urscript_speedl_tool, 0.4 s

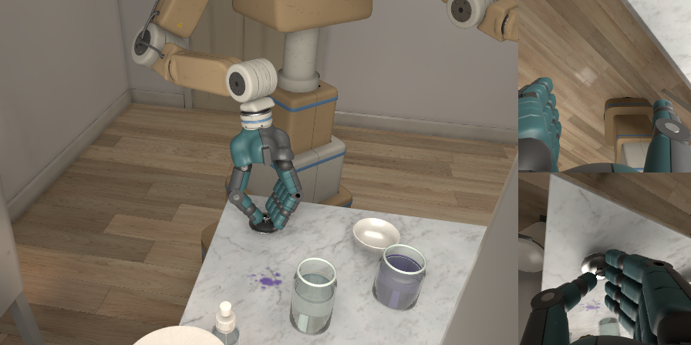R 40 577 737, 16 96 -23, 97 -11 20, 12, tips 0 -26 180, 43 12 183, 14 12 183, -14 12 183, -43 12 183. L 710 521 892, 0 100 0, -82 0 -58, 156, tips 0 97 180, 43 -93 183, 14 -93 183, -14 -93 183, -43 -93 183. Camera 624, 2 55 83, 100 -4 0

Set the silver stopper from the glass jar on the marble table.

speedl(in_tool([0.009, -0.003, 0.021, 0.00, 0.00, 0.00]), a=5) # right
rq_move(255) # right
set_thumb([0.000, 0.000, 0.000]) # right
set_index([0.000, 0.000, 0.000]) # right
set_middle([0.000, 0.000, 0.000]) # right
set_ring([0.000, 0.000, 0.000]) # right
set_little([0.000, 0.000, 0.000]) # right
speedl(in_tool([0.000, 0.000, 0.000, 0.00, 0.00, 0.00]), a=5) # left
rq_move(0) # left
set_thumb([0.000, 0.000, 0.000]) # left
set_index([0.000, 0.000, 0.000]) # left
set_middle([0.000, 0.000, 0.000]) # left
set_ring([0.000, 0.000, 0.000]) # left
set_little([0.000, 0.000, 0.000]) # left
